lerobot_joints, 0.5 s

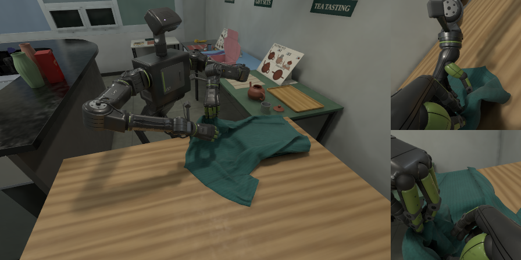R joints 98 55 -116 113 128 -22 9, 409 -65 927, -38 58 -72, 84 55 0, 30, tips 15 24 124, 20 69 125, 4 69 125, -13 70 121, -28 72 109. L joints 78 27 -68 124 66 -80 38, 375 -26 984, 1 1 -100, -58 82 0, 0, tips 15 -37 125, 21 -52 126, 2 -51 126, -12 -47 122, -28 -49 110. Torso joints 380. Base. Camera 841 -605 1488, -54 56 -63, 73 68 -3
{"right_j1.pos": 97.8, "right_j2.pos": 54.7, "right_j3.pos": -115.7, "right_j4.pos": 113.5, "right_j5.pos": 127.5, "right_j6.pos": -21.7, "right_j7.pos": 8.7, "right_grip.pos": 31, "right_thumb_x.pos": 15.4, "right_thumb_y.pos": 23.8, "right_thumb_z.pos": 124.1, "right_index_x.pos": 20.5, "right_index_y.pos": 69.0, "right_index_z.pos": 125.3, "right_middle_x.pos": 4.1, "right_middle_y.pos": 69.0, "right_middle_z.pos": 125.3, "right_ring_x.pos": -12.6, "right_ring_y.pos": 69.9, "right_ring_z.pos": 121.4, "right_little_x.pos": -27.6, "right_little_y.pos": 71.7, "right_little_z.pos": 109.1, "left_j1.pos": 77.8, "left_j2.pos": 26.8, "left_j3.pos": -68.5, "left_j4.pos": 123.6, "left_j5.pos": 66.1, "left_j6.pos": -80.3, "left_j7.pos": 37.8, "left_grip.pos": 0, "left_thumb_x.pos": 14.8, "left_thumb_y.pos": -36.6, "left_thumb_z.pos": 125.5, "left_index_x.pos": 20.6, "left_index_y.pos": -51.8, "left_index_z.pos": 126.0, "left_middle_x.pos": 1.9, "left_middle_y.pos": -51.2, "left_middle_z.pos": 125.6, "left_ring_x.pos": -12.3, "left_ring_y.pos": -47.1, "left_ring_z.pos": 122.0, "left_little_x.pos": -27.9, "left_little_y.pos": -48.9, "left_little_z.pos": 109.5, "t1.pos": 379.9, "forward.pos": 0.0, "left.pos": 0.0, "turn_left.pos": 0.0}

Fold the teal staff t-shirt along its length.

{"right_j1.pos": 97.7, "right_j2.pos": 51.4, "right_j3.pos": -120.3, "right_j4.pos": 114.8, "right_j5.pos": 125.5, "right_j6.pos": -15.2, "right_j7.pos": 10.4, "right_grip.pos": 31, "right_thumb_x.pos": 14.6, "right_thumb_y.pos": 24.6, "right_thumb_z.pos": 124.1, "right_index_x.pos": 20.4, "right_index_y.pos": 68.3, "right_index_z.pos": 125.3, "right_middle_x.pos": 4.9, "right_middle_y.pos": 69.2, "right_middle_z.pos": 124.6, "right_ring_x.pos": -12.6, "right_ring_y.pos": 69.9, "right_ring_z.pos": 121.3, "right_little_x.pos": -27.4, "right_little_y.pos": 71.7, "right_little_z.pos": 109.3, "left_j1.pos": 77.7, "left_j2.pos": 26.8, "left_j3.pos": -68.6, "left_j4.pos": 123.6, "left_j5.pos": 65.9, "left_j6.pos": -80.2, "left_j7.pos": 37.8, "left_grip.pos": 0, "left_thumb_x.pos": 19.4, "left_thumb_y.pos": -75.0, "left_thumb_z.pos": 106.5, "left_index_x.pos": 18.5, "left_index_y.pos": -30.3, "left_index_z.pos": 116.2, "left_middle_x.pos": 4.5, "left_middle_y.pos": -40.6, "left_middle_z.pos": 119.8, "left_ring_x.pos": -12.3, "left_ring_y.pos": -47.2, "left_ring_z.pos": 121.9, "left_little_x.pos": -27.8, "left_little_y.pos": -49.3, "left_little_z.pos": 109.5, "t1.pos": 381.2, "forward.pos": 0.0, "left.pos": 0.0, "turn_left.pos": 0.0}
